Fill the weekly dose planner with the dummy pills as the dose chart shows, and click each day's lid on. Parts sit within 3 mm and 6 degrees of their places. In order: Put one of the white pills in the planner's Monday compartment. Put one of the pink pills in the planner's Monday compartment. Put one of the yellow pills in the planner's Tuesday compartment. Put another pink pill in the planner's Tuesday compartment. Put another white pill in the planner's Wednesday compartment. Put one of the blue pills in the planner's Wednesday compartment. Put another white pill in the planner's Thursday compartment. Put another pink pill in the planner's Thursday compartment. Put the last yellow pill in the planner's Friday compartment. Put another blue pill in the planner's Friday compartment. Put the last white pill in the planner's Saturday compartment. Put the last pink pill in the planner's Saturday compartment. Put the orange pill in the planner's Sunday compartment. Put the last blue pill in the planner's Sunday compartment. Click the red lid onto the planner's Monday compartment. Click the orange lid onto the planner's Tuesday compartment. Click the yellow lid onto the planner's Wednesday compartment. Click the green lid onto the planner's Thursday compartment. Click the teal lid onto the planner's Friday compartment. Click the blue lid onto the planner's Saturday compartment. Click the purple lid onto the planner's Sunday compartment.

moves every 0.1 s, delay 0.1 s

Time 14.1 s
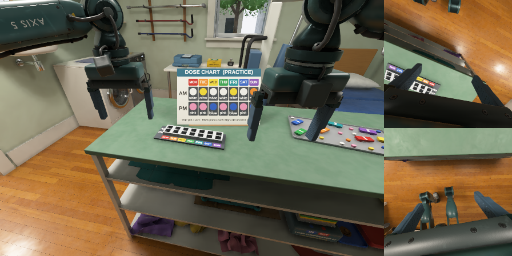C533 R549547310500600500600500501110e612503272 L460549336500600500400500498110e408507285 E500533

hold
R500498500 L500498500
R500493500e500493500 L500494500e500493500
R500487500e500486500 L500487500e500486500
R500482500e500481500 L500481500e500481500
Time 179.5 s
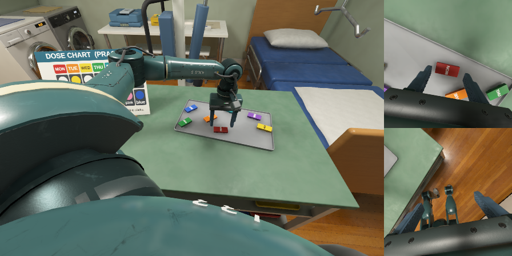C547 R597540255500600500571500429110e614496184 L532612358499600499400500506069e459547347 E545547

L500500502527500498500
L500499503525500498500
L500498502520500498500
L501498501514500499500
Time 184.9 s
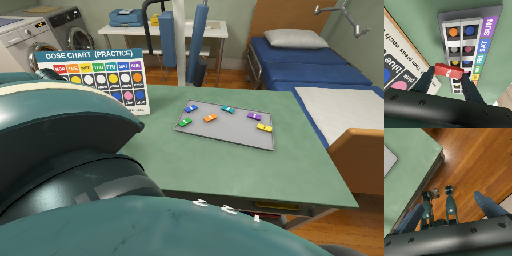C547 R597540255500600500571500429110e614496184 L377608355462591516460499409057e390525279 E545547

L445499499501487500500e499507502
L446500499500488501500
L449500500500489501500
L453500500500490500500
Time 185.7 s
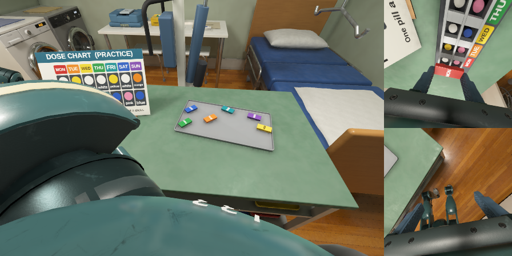C547 R597541255500600500571500429110e614497184 L342609354459591505486500401057e391531286 E545547

hold
hold
L499509499e500507499
L498517498500499499500
L498516499
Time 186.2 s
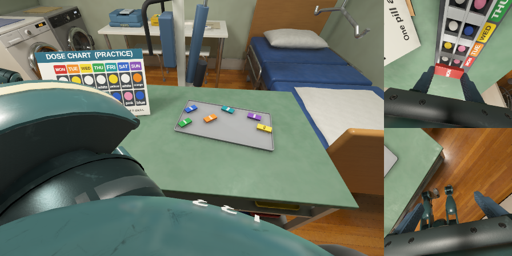C547 R597540255500600500571500429110e614496184 L342610353459591505487500401057e391532287 E545547

L499510500
L500508500
L500508500
L500507500
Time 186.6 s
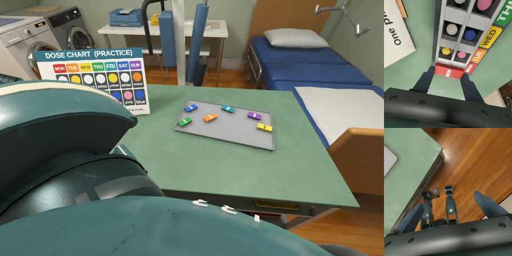C547 R597540255500600500571500429110e614496184 L341614353460591505487500401057e391534288 E545547

hold
hold
L500502500
L499499500
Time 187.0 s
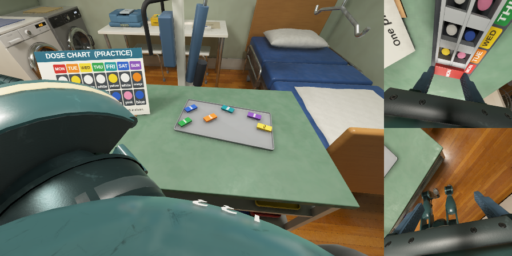C547 R597540255500600500571500429110e614496184 L342614353460591505487500401057e391533288 E545547

L500498500500500500500
hold
hold
L500498500500500500511
hold
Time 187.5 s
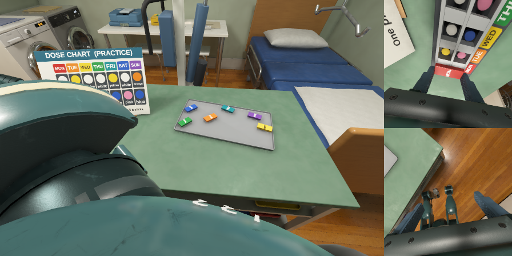C547 R597539255500600500571500429110e614496184 L342614353460591505487500401057e391533287 E545547

hold
hold
L500499500
L500492500
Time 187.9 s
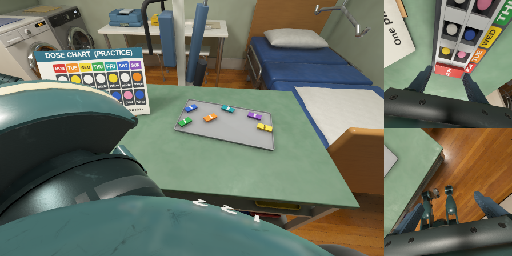C547 R597539255500600500571500429110e614496184 L342613353460591505487500401068e391533287 E545547

L502486500
L512489500500496499503
L523496501500491497500e500497500
L536500502500487496500e500499503
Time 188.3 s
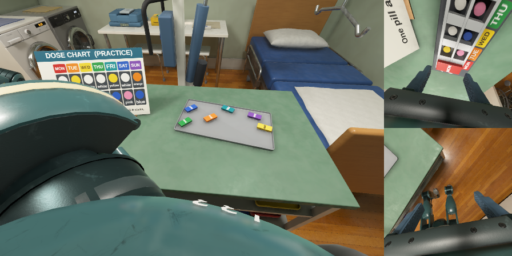C547 R597540255500600500571500429110e614496184 L347610353461592503494500400071e391531287 E545547

L544501503500485496500
L549501503500483495500
L550500503500482494500
L550500503500482495500e502502507
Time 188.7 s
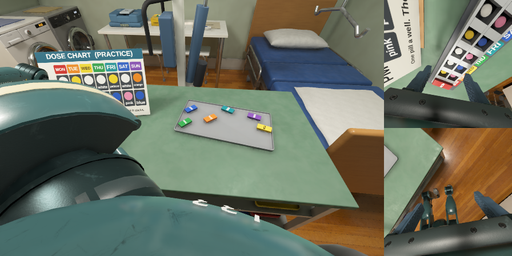C547 R597540255500600500571500429110e614497184 L367610355468595494518500402071e391529289 E545547

L550500503501482495500
L550500503502482495500
L550500503502482495500
L551501504502482495500
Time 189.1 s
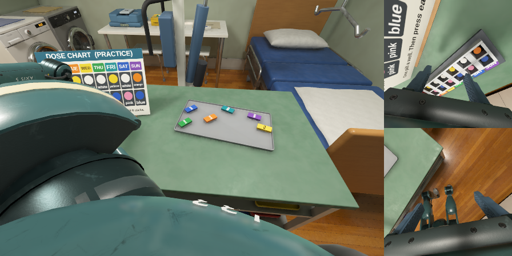C547 R597540255500600500571500429110e614497184 L389610356477597489544501410071e392530293 E545547

L550500504502482495500e503506510
L550500503502483495500e503508510
L550500503503482495500
L550500504503482496500
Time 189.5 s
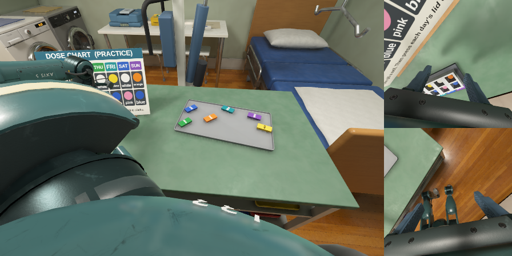C547 R597540255500600500571500429110e614496184 L411610358486598488566500425071e394533298 E545547

L550500504503482496500
L550500504504482496500
L550500504504482497500e507506516
L550500504504482497500e509507518
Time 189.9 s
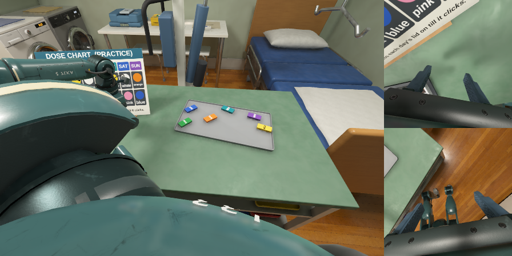C547 R597540255500600500571500429110e614496184 L433610360494599491584501446071e397534305 E545547

L550500505504482497500e511505520
L550500505504482497500
L550500504504482498500
L550500504505482498500
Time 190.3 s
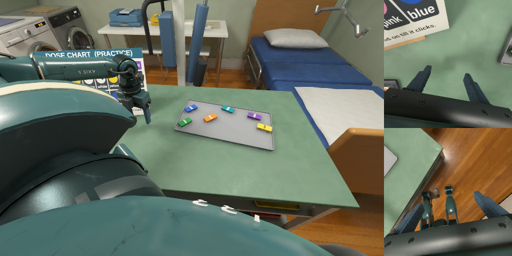C547 R597540255500600500571500429110e614496184 L455610362499600497595500470071e403536315 E545547

L550500505505482498500
L550500505505482499500
L550500506505482499500
L550500506505482499500
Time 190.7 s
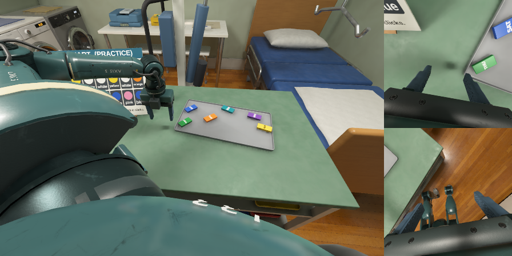C547 R597540255500600500571500429110e614496184 L477610365500600505600500496071e414537327 E545547

L549500506504482500500
L549500506504482500500e541502529
L550500507505483500500e544500526
L550499507505483501500
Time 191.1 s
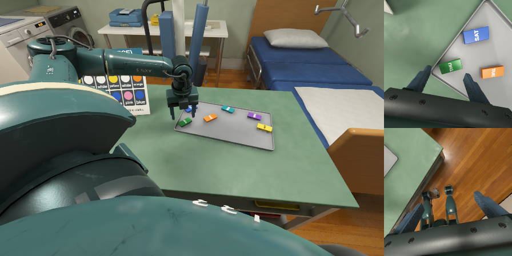C547 R597540255500600500571500430110e614496184 L499610368497599511597500523071e431539339 E545547

L549500507505482502500
L546500507504483501500
L542501506504485501500
L533505505503488501500
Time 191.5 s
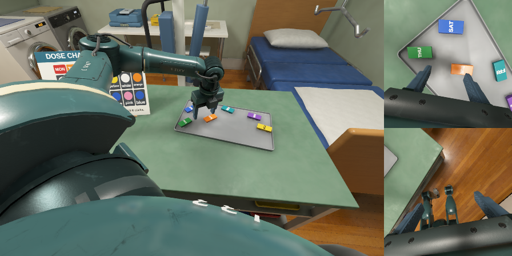C547 R597540255500600500571500429110e614497184 L519610371491598516588500547071e452540347 E545547

L523508504502492501500
L511506502501496500500
hold
L500500500
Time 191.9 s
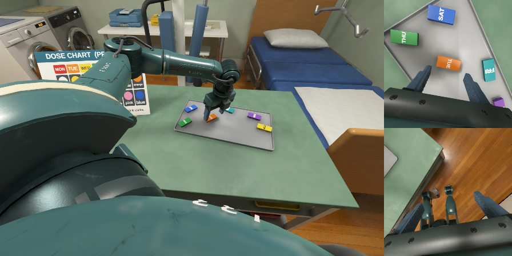C547 R597540255500600500571500429110e614497184 L525613372489598517584500554071e460542347 E545547

hold
L499501501
L495507507501500501500
L492513512
L493515511
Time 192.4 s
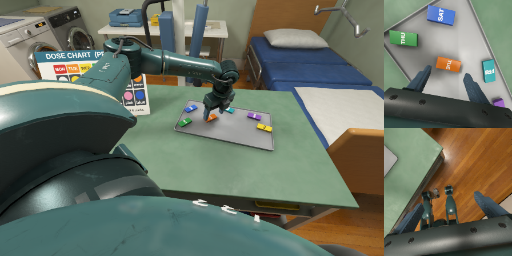C547 R597540255500600500571500429110e614497184 L523615374488598518585500553071e460543347 E545547

L496514506500500500490
L498509502
L500504500
L500502500
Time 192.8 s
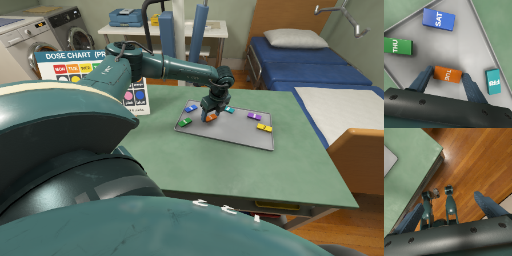C547 R597540255500600500571500429110e614497184 L522619377488598518585500553061e460544347 E545547

hold
hold
L500500500500500500460
L500500500500500500460
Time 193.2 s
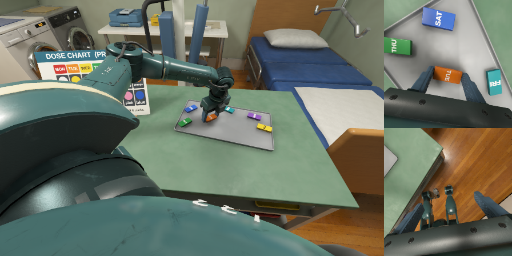C547 R597540255500600500571500429110e614497184 L522620377488598518585500553060e460545347 E545547

L500500500500500500460
L500500500500500500490
L500498500500500500490
L500488500500500500490
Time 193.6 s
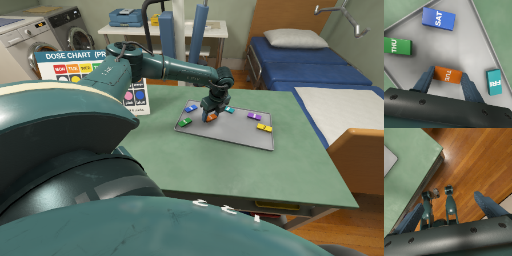C547 R597540255500600500571500429110e614497184 L522620377488598518585500553057e460544347 E545547

L498478499
L488474497500498500500e484487499
L476475494500496500500e473485497
L463484491500495500500
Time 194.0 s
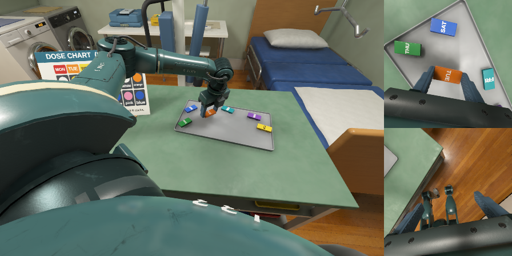C547 R597540255500600500571500429110e614497184 L517609375488598518583500556057e453539347 E545547

L454494488500493501500
L450498488500492501500
L449500488499492500500
L448500489499492500500
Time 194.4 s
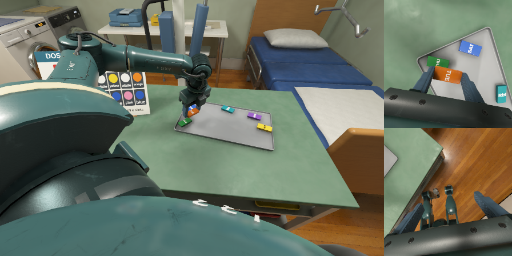C547 R597540255500600500571500429110e614496184 L496607370486598517576500565057e433538340 E545547

L447500490500492500500
L448500490500492500500
L448500491499492501500
L448500492499493501500
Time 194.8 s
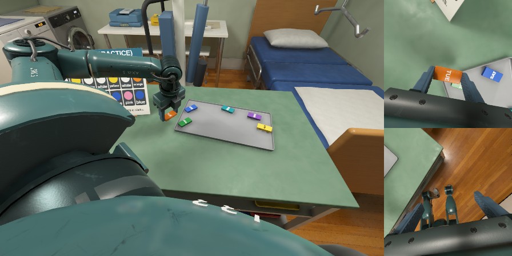C547 R597540255500600500571500429110e614496184 L473607365484598515568500573057e415537328 E545547

L447501492500493500500
L447500493500492500500
L447500493500492500500e472498462
L447500494500492501500e476498462
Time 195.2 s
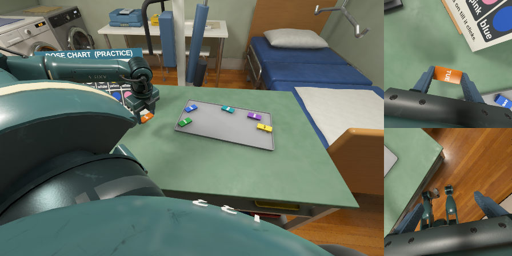C547 R597540255500600500571500429110e614496184 L450607362483598513559500581057e401535312 E545547

L447500494500492501500e479497462
L447500494500492500500e483497463
L447500494500492500500e486498465
L447500494500492500500e490498469
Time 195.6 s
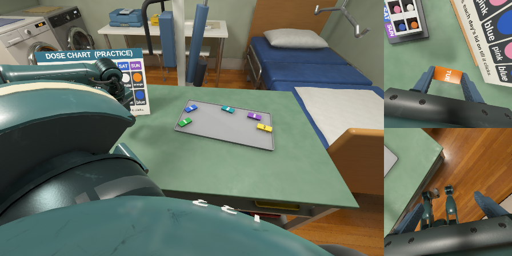C547 R597540255500600500571500430110e614496184 L426608358482598510549500587057e393535295 E545547

L447500495500492500500e492497472
L447500495500492500500e494498475
L447500495500492500500e496498479
L447500495500492501500e497499482
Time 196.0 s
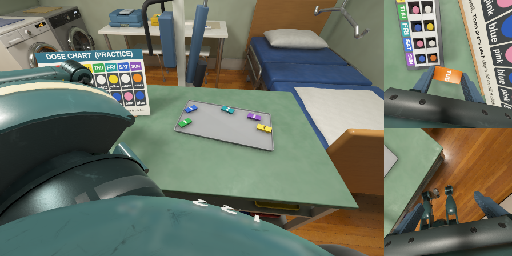C547 R597540255500600500571500429110e614497184 L403608356481598508538500592057e390534284 E545547

L447499496501493501500e498500486
L446499496500493501500e498502487
L446500496500492500500
L447500497500492500500
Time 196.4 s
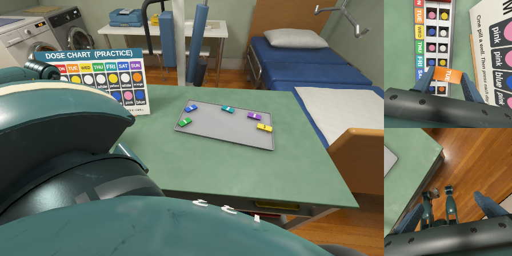C547 R597540255500600500571500430110e614497184 L380608354480598505527500596057e389535279 E545547

L448500497500492501500
L450500497500492501500
L455500497500493500500e500506506
L465501498501495500500e501508506
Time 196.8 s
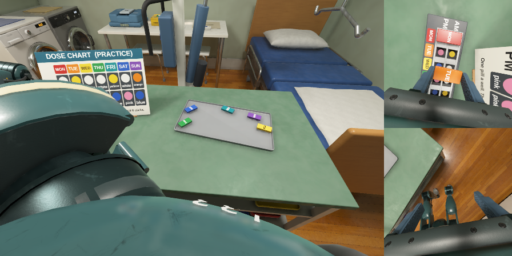C547 R597540255500600500571500429110e614497184 L358608352480598503516500599057e390536281 E545547

L476503499501497501500e501505505
L488502500e500503505
hold
L500499500
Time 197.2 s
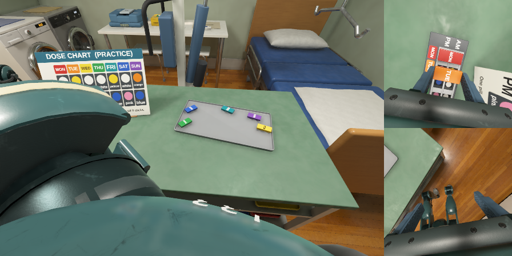C547 R597540255500600500571500429110e614496184 L352608352479598503513500599057e390537282 E545547

hold
hold
hold
L501511500499499500500
L501519500499499499500
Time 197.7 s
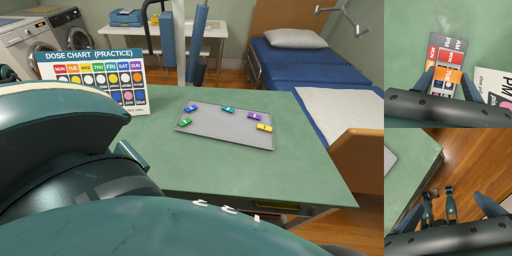C547 R597540255500600500571500429110e614496184 L352609351479598503513500599057e390538283 E545547

L501517501
L500511500
L500508500
L500508500
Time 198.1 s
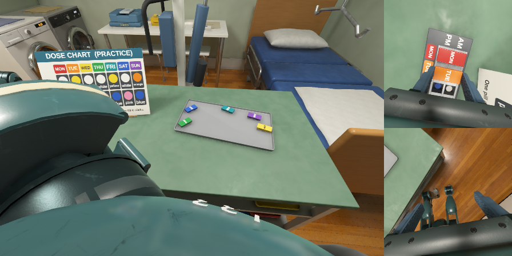C547 R597540255500600500571500429110e614496184 L352615352480598502512500599057e390540284 E545547

hold
L500507500
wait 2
L500503500
L500500500
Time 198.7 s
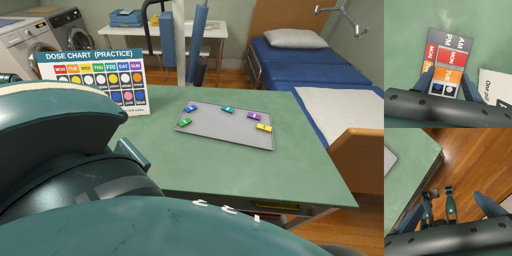C547 R597540255500600500571500429110e614497184 L352616352479598502512500599057e390540285 E545547

L500499500
hold
hold
L500499500500500500511
hold
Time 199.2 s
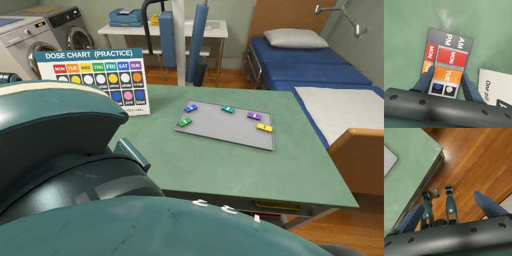C547 R597540255500600500571500429110e614496184 L352616351480598502512500599057e390539284 E545547

hold
hold
L500495500
L501485500e499496497
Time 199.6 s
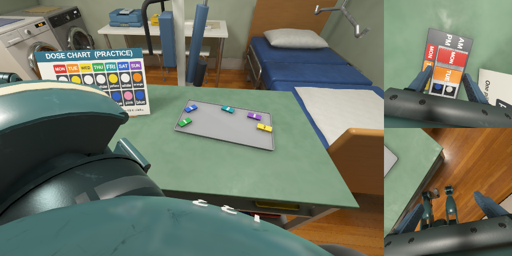C547 R597540255500600500571500429110e614496184 L352615351479598502512500599068e390539284 E545547

L508483500500502500500e498495494
L519491500500505500503
L532498500500508500500
L544500501500511500500
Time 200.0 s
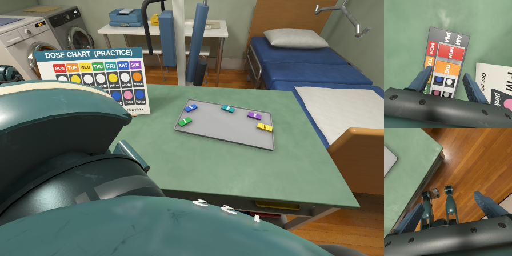C547 R597539255500600500571500429110e614496184 L358609352480598503517500598071e389535280 E545547

L551501500500512499500e498497490
L554501500500512499500e499499492
L555501500500513499500
L555501501499513500500
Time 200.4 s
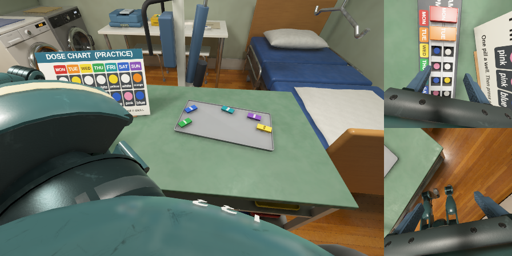C547 R597541255500600500571500430110e615497184 L380611352481598507535500594071e389535277 E545547

L555500501499513500500
L555500501500513499500e501501508
L555500500500513499500e501504510
L554500501500513500500
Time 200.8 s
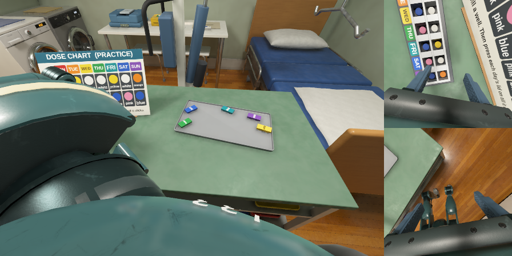C547 R597540255500600500571500429110e614496184 L404610353482598511553500585071e390534281 E545547

L555500501500513500500
L555501500499513499500
L554500501500513499500
L554500501500514499500e510505532
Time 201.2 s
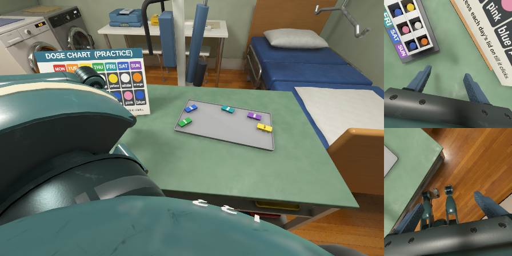C547 R597540255500600500571500429110e614496184 L428610353485598514569501573071e392534292 E545547

L555500500500514500500e512507535
L555500501500513500500
L555500501500513499500
L554500500500513499500
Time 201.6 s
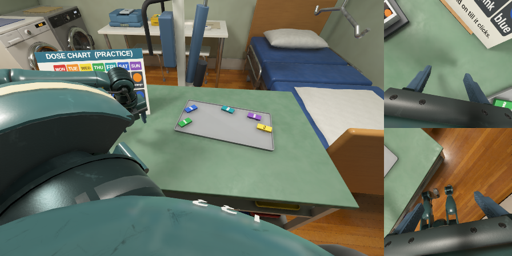C547 R597540255500600500571500429110e614497184 L452610354488598517582500557071e399536309 E545547

L554500500500513500500
L554500501500513500500
L554500501500513500500
L555500500500513499500
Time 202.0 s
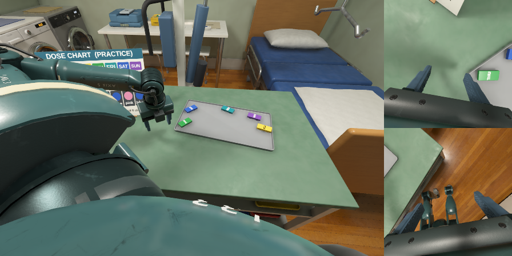C547 R597540255500600500571500429110e614497184 L475610355491598519592501540071e413537327 E545547

L555500500500513499500
L554500501500513500500
L554500501500513500500
L554500501500513499500e548498523
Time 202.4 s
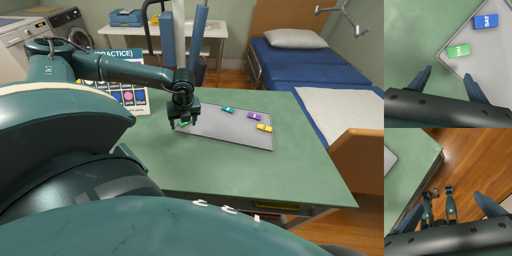C547 R597540255500600500571500429110e614497184 L499610355495598520598501521071e432539340 E545547

L554500501500513499500e549497519
Re500502500 L554499501500513500500e548501515
L554500500500513500500e549502511
L555500500500514499500
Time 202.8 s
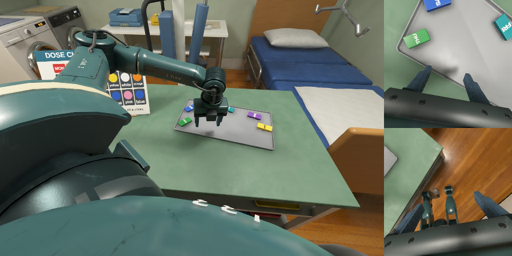C547 R597539255500600500571500429110e614496184 L523610356499598520600501502071e454538347 E545547

L555500501500514499500
L554500501501513499500
L554500501501513499500
L554500501500513500500
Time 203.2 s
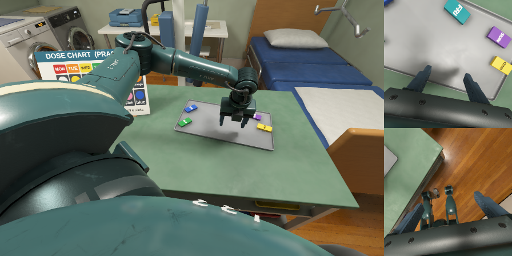C547 R597540255500600500571500429110e614497184 L547610356504598520598500481071e475540347 E545547

L553500501500513500500
L549500501501512499500
L541502501501510499500
L530505501500507499500
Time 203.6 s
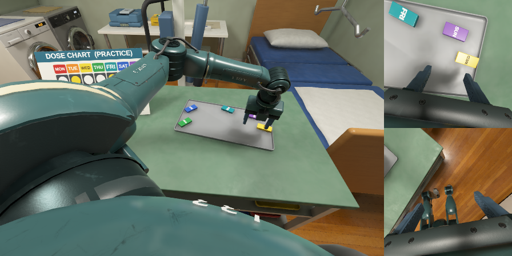C547 R597540255500600500571500429110e614497184 L569610357507598519593500463071e494542343 E545547

L518506501500504499500
L507504501
hold
hold
